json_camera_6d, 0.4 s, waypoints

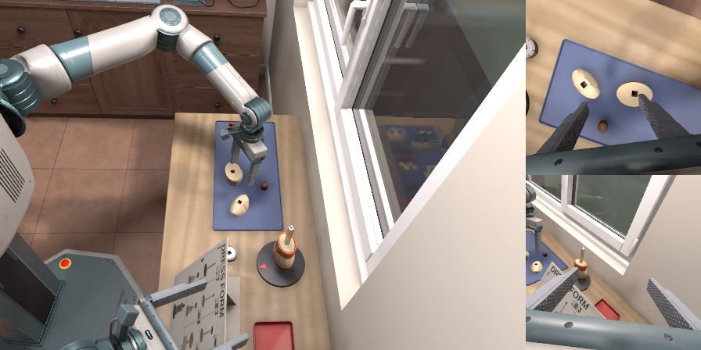R -82 259 777, 72 -12 68, 61 57 -55, 128. L -68 -12 1338, -18 62 76, -52 -72 46, 92. Base. Camera 1189, 8 -57 -81
{"right": {"position": [-0.082, 0.259, 0.777], "rotation": [0.321, -0.815, -0.482, 0.612, 0.567, -0.551], "gripper": 0.128}, "left": {"position": [-0.068, -0.012, 1.338], "rotation": [-0.837, 0.309, -0.452, -0.516, -0.721, 0.462], "gripper": 0.092}, "base": [0.000, 0.000, 0.000]}

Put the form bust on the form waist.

{"right": {"position": [-0.082, 0.259, 0.777], "rotation": [0.321, -0.815, -0.483, 0.611, 0.568, -0.551], "gripper": 0.128}, "left": {"position": [-0.087, -0.039, 1.370], "rotation": [-0.938, 0.187, -0.292, -0.321, -0.788, 0.526], "gripper": 0.092}, "base": [0.000, 0.000, 0.000]}
